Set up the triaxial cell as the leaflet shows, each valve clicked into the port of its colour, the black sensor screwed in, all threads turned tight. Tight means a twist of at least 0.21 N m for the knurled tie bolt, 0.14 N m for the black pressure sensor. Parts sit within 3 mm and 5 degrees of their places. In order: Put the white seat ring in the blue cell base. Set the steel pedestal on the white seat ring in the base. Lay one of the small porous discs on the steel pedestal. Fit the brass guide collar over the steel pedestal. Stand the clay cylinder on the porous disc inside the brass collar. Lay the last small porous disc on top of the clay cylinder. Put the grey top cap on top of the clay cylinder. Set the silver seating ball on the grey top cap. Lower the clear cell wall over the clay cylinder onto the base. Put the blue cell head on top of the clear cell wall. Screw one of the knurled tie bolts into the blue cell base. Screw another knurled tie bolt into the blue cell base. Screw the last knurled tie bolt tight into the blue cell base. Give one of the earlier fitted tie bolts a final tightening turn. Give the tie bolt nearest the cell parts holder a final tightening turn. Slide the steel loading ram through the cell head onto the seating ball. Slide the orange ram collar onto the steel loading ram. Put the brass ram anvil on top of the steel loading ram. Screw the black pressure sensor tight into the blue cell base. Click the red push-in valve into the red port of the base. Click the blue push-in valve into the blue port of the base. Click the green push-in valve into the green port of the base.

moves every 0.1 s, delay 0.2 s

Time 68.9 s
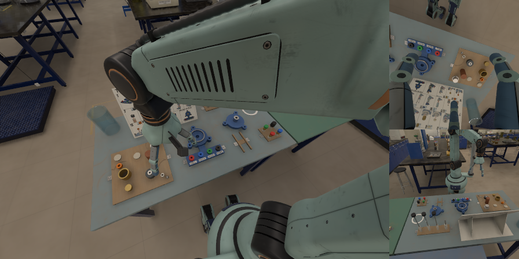C555 R480590298499600500401499484142t500418647i571541647m429541647e552504255

hold
B503501506
B511504521
B520508539
B527512552
B529513556
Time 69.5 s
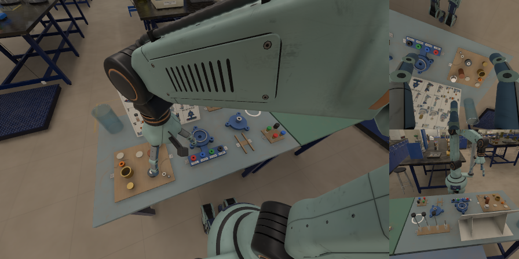C555 R480590299499600501401499484142t500418647i571541647m429541647e552504255

B527512551
B520508538
B510504520
hold
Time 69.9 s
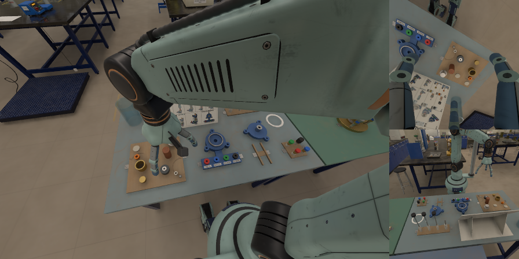C555 R480590298499600500401499484142t500418647i571541647m429541647e553504254

hold
hold
hold
hold
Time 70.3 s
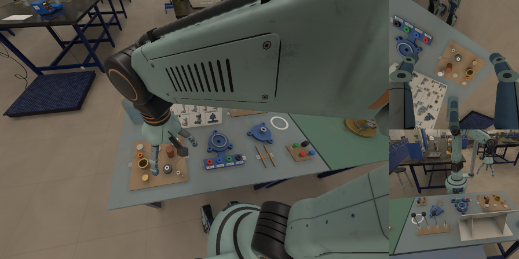C555 R480590298499600500401499484142t500418647i571541647m429541647e552504255

hold
hold
hold
hold
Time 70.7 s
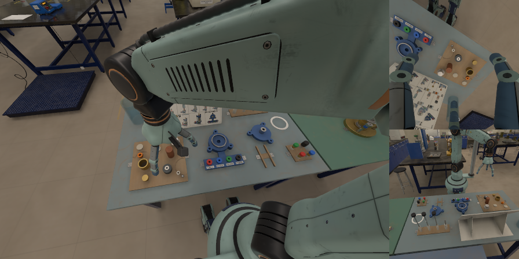C555 R480590298499600500401499484142t500418647i571541647m429541647e552504254

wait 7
R507499503t500508500i493496500m507496500
R516500508500501500500t500512500i490494500m510494500
R528505513500503500500t500511500i490495500m510495500
R536511517500504500500t500508499i491495499m509495499
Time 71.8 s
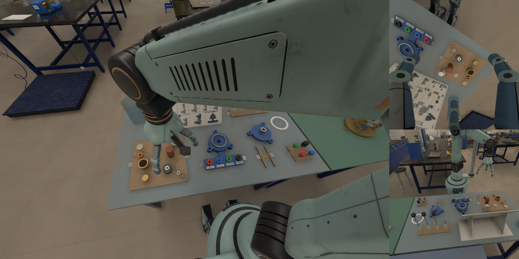C555 R484590300499600500401499484132t500426647i564537647m436537647e554504253

R542516520500504500500t500506500i491495500m509495500
R544519521500504499500t500505500i491494500m509494500
R545520522500504499500t500506500i490494500m510494500
R545521522500504500500t500507500i490494500m510494500
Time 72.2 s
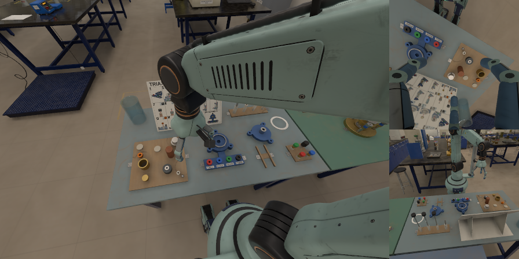C555 R501597308499600500400499490109t500435647i553531647m447531647e557504249

R544521521501504500500t500508500i490494500m510494500
R544520521501504499500t500508500i490494497m510494497
R544520522500504499500t500508500i490494494m510494494
R544520522500504499500t500508500i490494490m510494490
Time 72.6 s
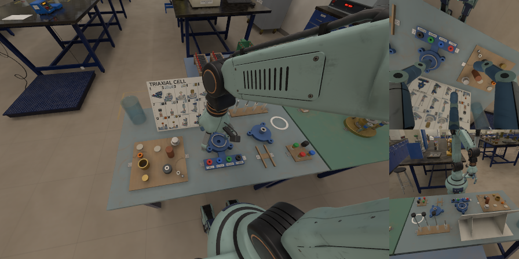C555 R520606318498600500400498496083t500445647i540523646m460523646e554504248

R544520522501504499500t500508500i489494489m511494489
R544520522501504499500t500512494i490495492m510495492
R545521522500504499500t500512490i497498496m504498496
R544521522500504499500t500512488i498499499m502499499
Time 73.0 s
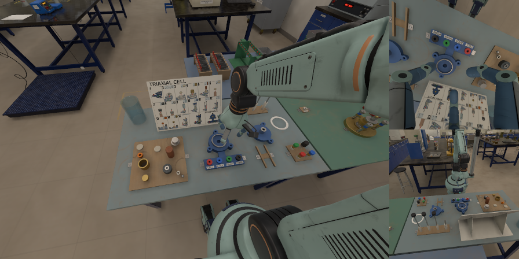C555 R540614328498600500400498503054t500456645i526515634m474515634e551504256

R544521522501504499500t500511491i497498499m503498499
R545520522501503499500t500509496
R545520523500504499500t500505501i491495496m509495496
R545521523500504499500t500494503i499500500m501500500
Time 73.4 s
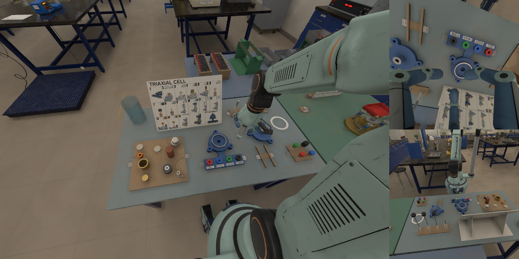C555 R559623337498600500400498508039t500472633i523513633m477513633e552507269

R545521523501504499500t500498499
R544521523501504499500t500505497i501500501m499500501
R544521522500504499500t500505498i502501501m498501501
R544521522500504499500
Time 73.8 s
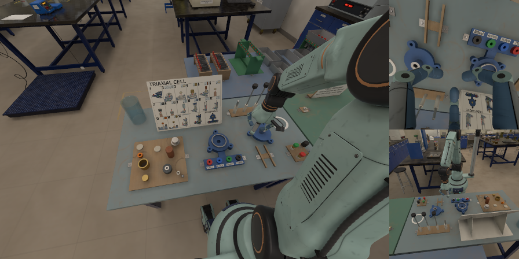C555 R579632347498600500401498514036t500472633i521512632m479513632e559513284

R545521523501504499500
R545521523501504499500
R544521523500504499500
R544521522500504499500
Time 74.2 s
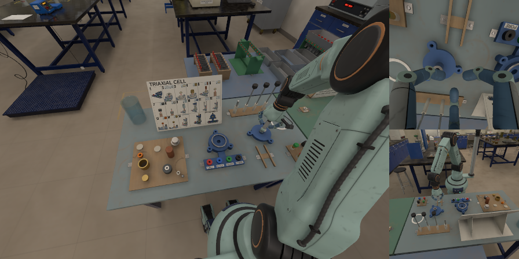C555 R599641356499600500402499520036t500474633i522513633m478513633e570523297

R544521522501504499500
R544520523501504499500
R544520523500504499500
R545521523500504499500
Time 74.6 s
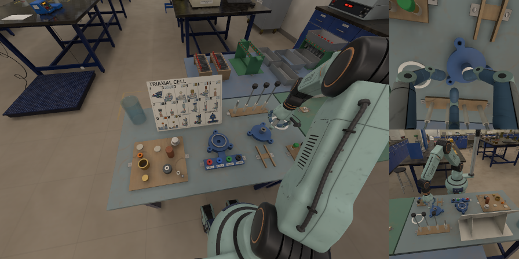C555 R618650366499600500403499526036t500474633i523513633m478513633e582535307

R545522522501504499500
R543521522501504500500
R542521521501504500500
R538521519501503499500
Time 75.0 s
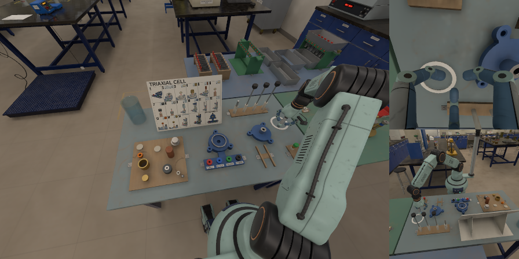C555 R638659375499600499405499532036t500474633i523513633m478513633e594553314

R527517514501502499500
R516513509
R508507504
hold
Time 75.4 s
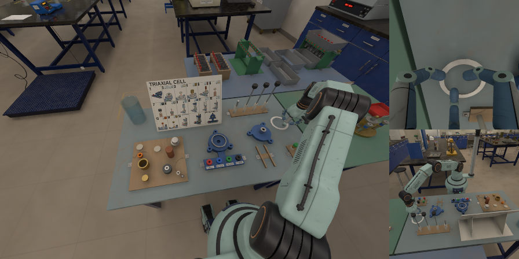C555 R650666382499600500406499535036t500474633i523513633m478513633e602570318

hold
hold
R500501501
R501502501
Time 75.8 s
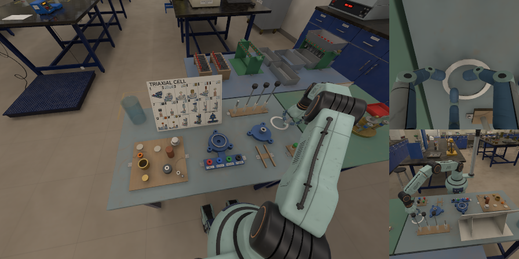C555 R651667382500600500406500535036t500474633i523513633m478513633e603571318

R502503500500501499500
R503503500
R502503500
R501504500
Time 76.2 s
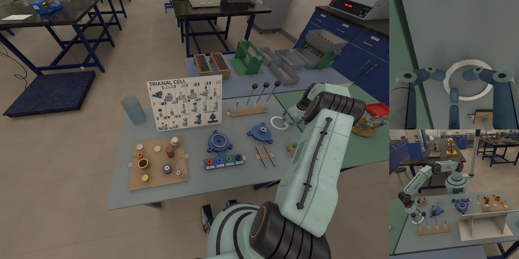C555 R652668382501600500407500536036t500474633i523513633m478513633e603572318

R500505500
R500505500
R500505500
R500505500
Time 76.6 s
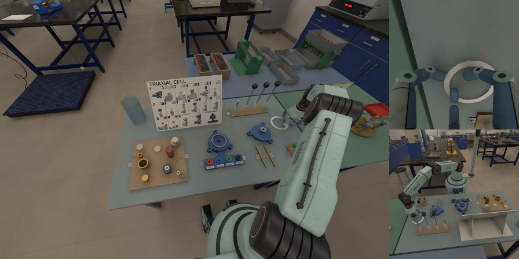C555 R652670382501600500407500536036t500474633i523513633m478513633e603573318

R500506500
R500506500
R500500500
hold
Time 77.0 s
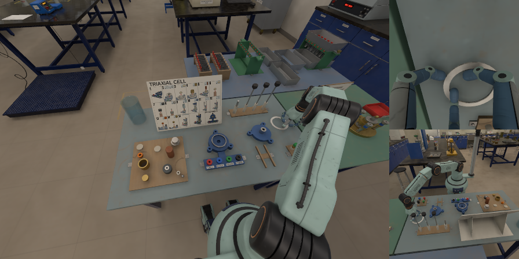C555 R652672382501600500407500536036t500474633i523513632m478513632e604575319

hold
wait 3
R501500499t500502500i498499500m502499500
Rt500505500i496497500m504497500
R502500499i496497500
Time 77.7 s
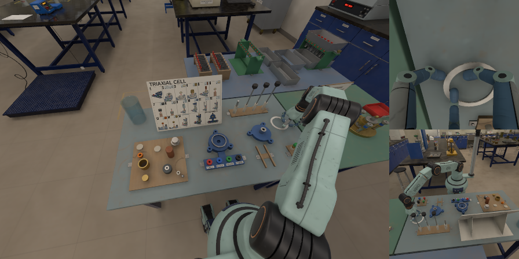C555 R652672382501600500407500536036t500474633i523513633m478513633e604574318

Rt500504500i496497500m504497500
R501500499t500503500i495498500m504498500
R501500500t500503500i495498500m504498500
R501500500t500504500i495498500m504498500
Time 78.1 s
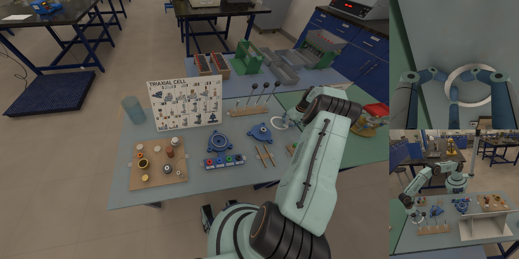C555 R653672382501600500407500536025t500480633i518510633m482510633e604574318

Rt500504500i496497500m504498500
Rt500504500i496497500m504497500
Rt500499500i496497500m504497500
Rt500498499i495497500m504497500
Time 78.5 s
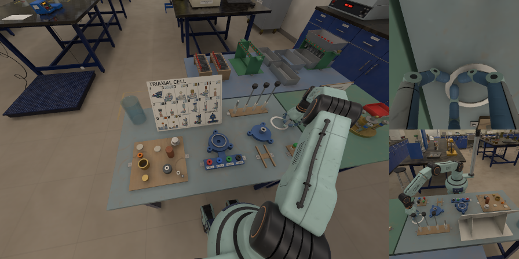C555 R653671382501600500407500536015t500483633i512508633m487508633e604574318

Ri495497499m504497500
Ri495497499m504497500
Ri495497500m504497500
Rt500501500i498498500
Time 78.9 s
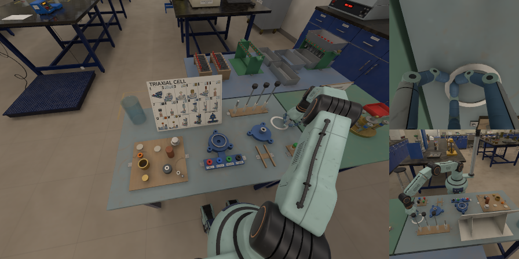C555 R653672382501600500407500536009t500481633i508505633m492505633e604574318

Rt500504499i498498497m503499497
Rt500505498i496497495m504498495
hold
R500500500
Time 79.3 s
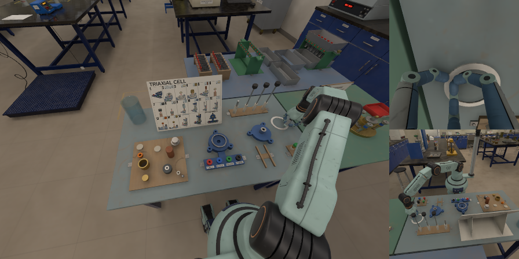C555 R653671382501600500407500536007t500482633i506504633m493504633e604574318

R500496500
R500492500
R500489500
R499486500
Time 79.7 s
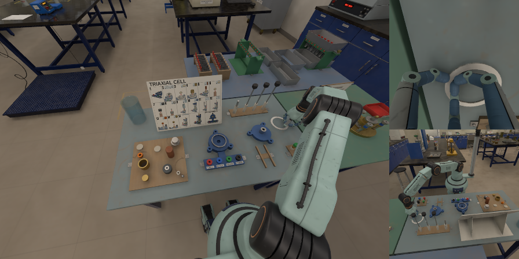C555 R653670382501600500407500536007t500482632i506505633m493505632e604573318

R498478499
R494470498
R482464494
R469464489500500499500
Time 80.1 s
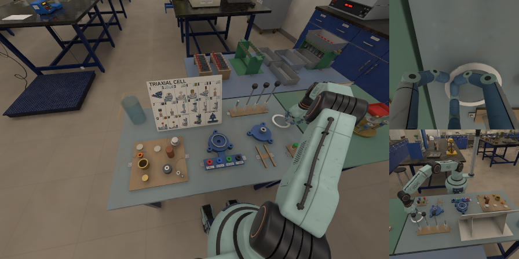C555 R652663381501600500407501536007t500482632i506505633m493505632e602567316

R459473485
R453485482499500499500
R450494482
R449499482499499499500
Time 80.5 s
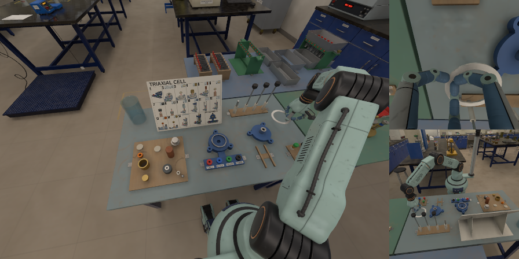C555 R638650376502600501407502536007t500482632i506505633m493505632e590546311

R449501481
R449501481499500499500
R449501481
R449501482499500499500
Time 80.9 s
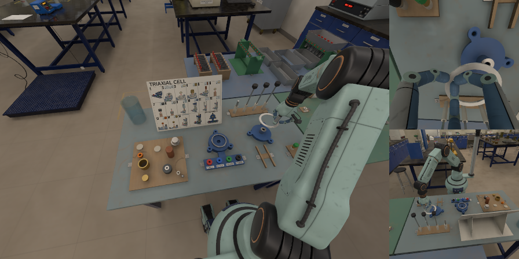C555 R616649368504600500406504535007t500482632i506505633m494505632e577533306

R450501482
R450501481499500500500
R449501481499500499500
R450501482
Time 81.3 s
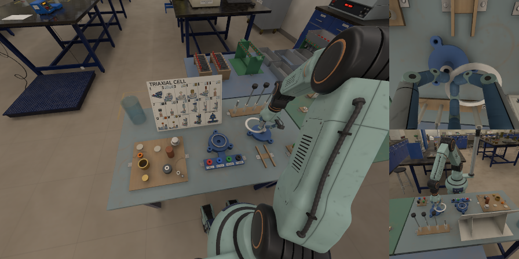C555 R593650360506600500407506535007t500482632i506505633m494505632e566525301

R450502482499500500500
R450502482499500500500
R451501482499500499500
R451502482
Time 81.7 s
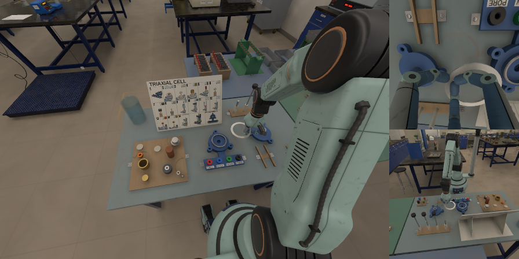C555 R571650352508600499407508535007t500482632i506505633m494505632e556521297

R454503484499500500500
R461505486499500500500
R476507491
R489509495
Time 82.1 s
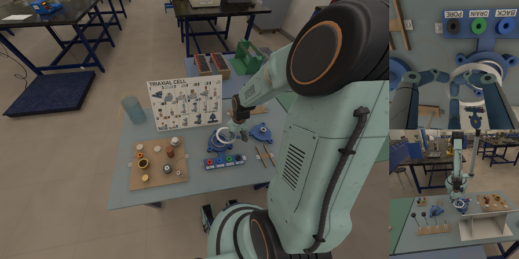C555 R550652344510600498407510535007t500482632i506505633m494505632e547519294

R496509499
R499508500
hold
R500501500
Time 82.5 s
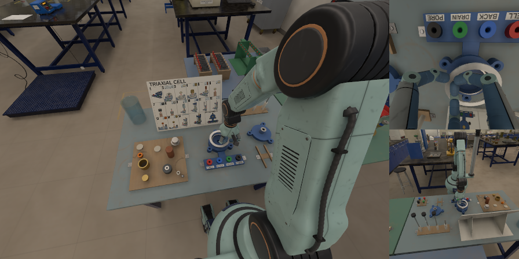C555 R545655342509600497407510535007t500482632i506505633m494505632e546521296

hold
hold
R500501501500500499500
R501502501501500498500
R501502501501500497500
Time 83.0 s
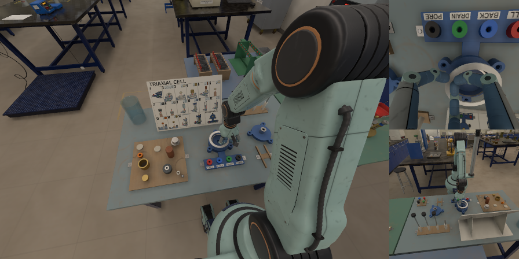C555 R545656342509600497407510535007t500482632i506505633m494505632e545521297

R501502502501500497500
R501503502501500497500
R501505500
R500506500
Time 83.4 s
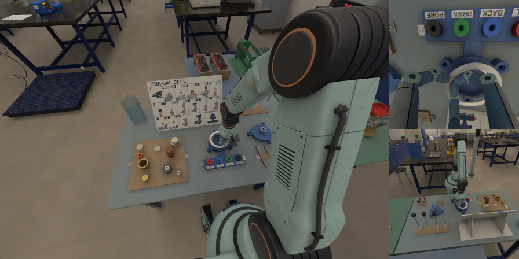C555 R546657343513599499407513536007t500482632i506505633m494505632e544522298

R500505500
R500505500
R500505500
R500505500
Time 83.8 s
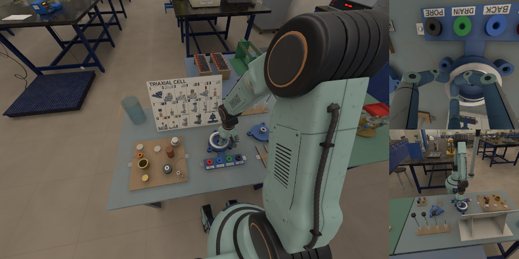C555 R546659343514599499408514536007t500482632i506505633m494505632e544523299

R500505500
R500504500
R500499500
hold
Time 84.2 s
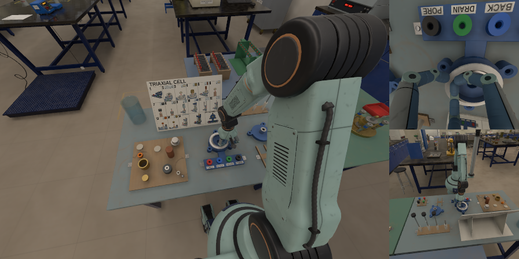C555 R546661343514599499408514535006t500482633i506504632m494504631e544524301

Rt500505497i495496496m505497497
Rt500507496i493495495m506496496
Rm507495496
R500500500i492494494m507495495
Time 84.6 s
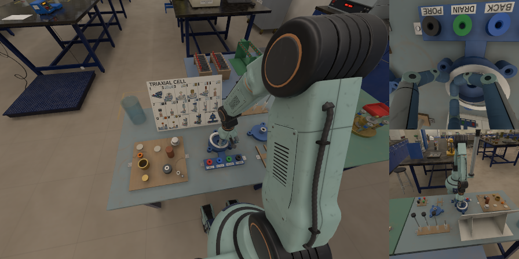C555 R546661343514599499408514536006t500482633i506504632m494504631e544524300

hold
R500500500501500498500
R500500500503500496500
R499500499503500496500
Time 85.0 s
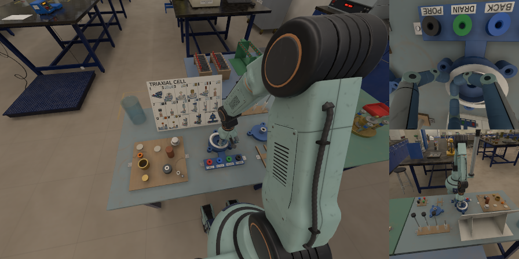C555 R546661343515599499408514536006t500482633i506504633m494504632e544524300

R500500499503500496500
R500500500503500496500
R500501500503500496500
R500501500503500496500
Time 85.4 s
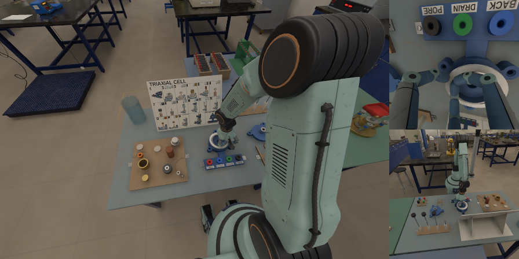C555 R546661343521598504409518536006t500482633i506504633m494504632e542524299

R500500500500500500500
hold
hold
hold
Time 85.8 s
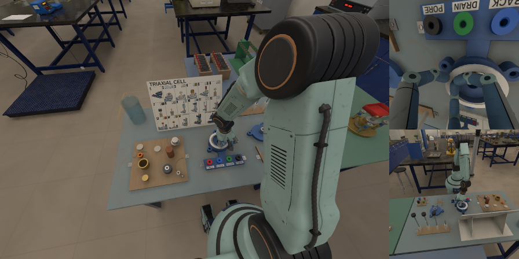C555 R546661343523597505409520537006t500482633i506504633m494504632e541524299

hold
hold
Rt500506497i493495494m506495495
Rt500503499i497498498m503498498
Rt500499500i501500500m499500500
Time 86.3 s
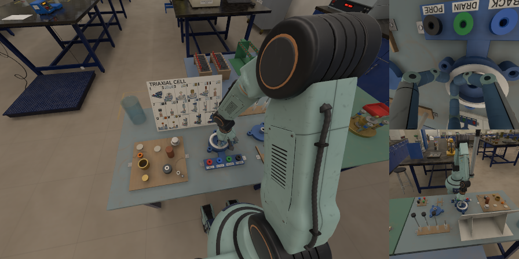C555 R546661343523597505409519537006t500482633i506504633m494504632e541524299

Rt500497500i503501500m497501500
Rt500495500i504503500m496503500
Rt500497500i509505500m493505500
Rt500502500i510505500
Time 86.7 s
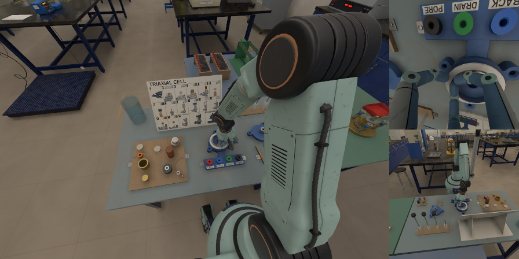C555 R546661343523597505409519537011t500479633i508505632m491505632e541524299

Ri510505500m495502500
Rt500503500
Ri506503502
R500500500i504502502m499500501
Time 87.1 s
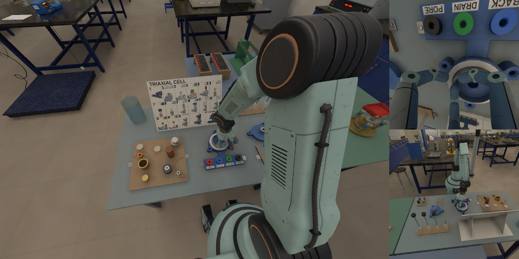C555 R546661343523597505409519537021t500481633i517510631m485509632e541523299

R500496500500499501500i503501502
R500491500500499503500i502501502
R501487500498500508500i498499501
R502486499497500512500i496498500
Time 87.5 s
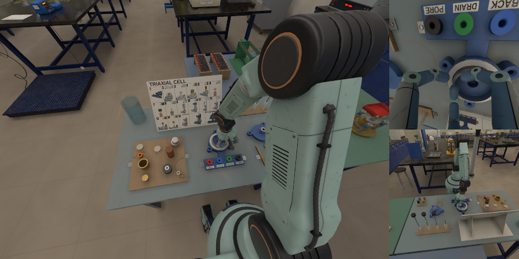C555 R546659343521598505408517536024t500482633i520511633m484509633e542522297

R501488500498499513500
R500491501498499511500
R500493501499500507500
R500496500500500504500
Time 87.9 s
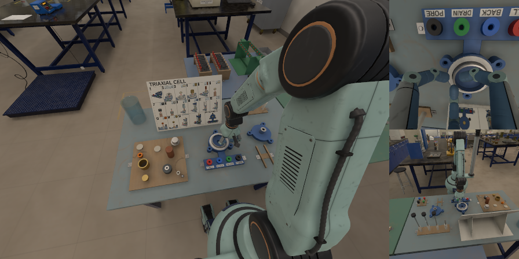C555 R546654343503600502406503535021t500482633i516509633m484509633e548519293

hold
hold
hold
Rt500495504i504503504m496503504
